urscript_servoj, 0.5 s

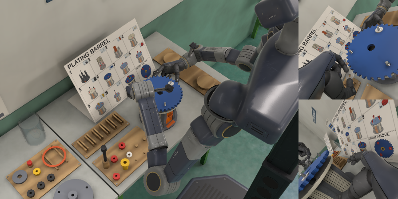R joints 32 34 -44 27 114 -83 -39, 487 -105 83, -39 91 -15, 92 39 0, 89, tips 15 -5 124, 24 99 125, 7 98 125, -10 40 66, -21 40 59. L joints 59 38 -81 108 43 -73 -4, 454 120 180, 0 1 -100, -76 65 0, 9, tips 18 -30 107, 18 -62 108, 7 -45 64, -10 -42 58, -22 -41 53. Torso joints 718. Base. Camera -102 819 1331, 37 -50 -78, -79 -61 2
servoj([0.5611, 0.5930, -0.7648, 0.4710, 1.9960, -1.4424, -0.6734]) # right
rq_move(19) # right
set_thumb([0.015, -0.005, 0.124]) # right
set_index([0.024, 0.099, 0.125]) # right
set_middle([0.007, 0.098, 0.125]) # right
set_ring([-0.010, 0.040, 0.066]) # right
set_little([-0.021, 0.040, 0.059]) # right
servoj([1.0246, 0.6682, -1.4164, 1.8926, 0.7442, -1.2715, -0.0730]) # left
rq_move(232) # left
set_thumb([0.018, -0.030, 0.107]) # left
set_index([0.018, -0.062, 0.108]) # left
set_middle([0.007, -0.045, 0.064]) # left
set_ring([-0.010, -0.042, 0.058]) # left
set_little([-0.022, -0.041, 0.053]) # left
set_torso([0.718])
set_base([0.000, 0.000, 0.0000])

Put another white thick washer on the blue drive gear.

servoj([0.5676, 0.5884, -0.7673, 0.4818, 1.9923, -1.4408, -0.6689]) # right
set_index([0.023, 0.099, 0.125]) # right
set_middle([0.007, 0.099, 0.125]) # right
servoj([0.6263, 0.7740, -1.2832, 1.6947, 0.6788, -1.2178, 0.1173]) # left
rq_move(255) # left
set_thumb([0.017, -0.032, 0.105]) # left
set_index([0.019, -0.056, 0.106]) # left
set_ring([-0.011, -0.042, 0.057]) # left
set_little([-0.021, -0.041, 0.052]) # left
